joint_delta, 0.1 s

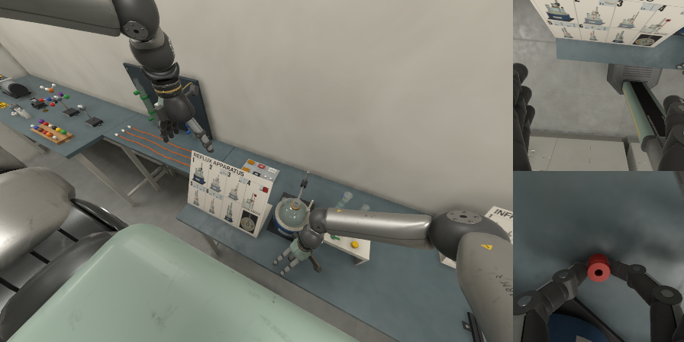R joints 71 11 -123 93 -52 -18 22, 374 -40 22, -3 2 -100, -85 53 3, 20, tips 0 -20 145, 23 103 129, 0 18 147, -23 103 129. L joints -4 134 9 124 -65 37 -132, 398 394 488, 0 0 -100, 0 -100 0, 126, tips 0 76 145, 23 -74 147, 0 -74 147, -23 -74 147. Torso joints 928. Base. Camera 124 35 829, 57 27 -77, 43 -90 0

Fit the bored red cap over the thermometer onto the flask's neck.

R501500501502498500502483t500508497i500495504m500485494r500495504 B500500500
